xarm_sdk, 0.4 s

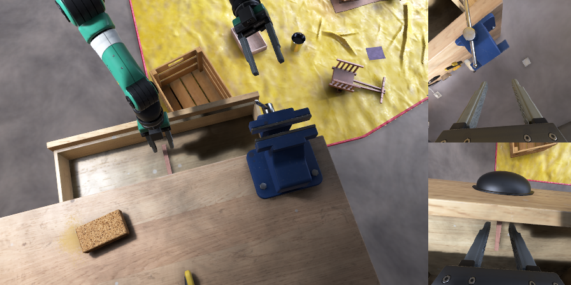R 317 -97 46, 22 0 -98, 0 100 0, 39. L 289 198 332, 100 0 0, 0 88 48, 52. Base. Camera 663 -9 1010, -31 6 -95, 25 97 -2
right.set_servo_cartesian([317.3, -97.2, 46.4, -179.8, 12.7, 179.9])
right.set_gripper_position(415)
left.set_servo_cartesian([288.5, 198.3, 332.3, 90.0, 61.6, 90.2])
left.set_gripper_position(553)
base.move(0.0, 0.0, 0.0)

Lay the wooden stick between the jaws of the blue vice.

right.set_servo_cartesian([302.1, -97.6, 17.6, -180.0, 8.7, 179.9])
left.set_servo_cartesian([288.5, 198.1, 332.2, 90.0, 61.6, 90.0])
base.move(-0.1, 0.1, 0.0)
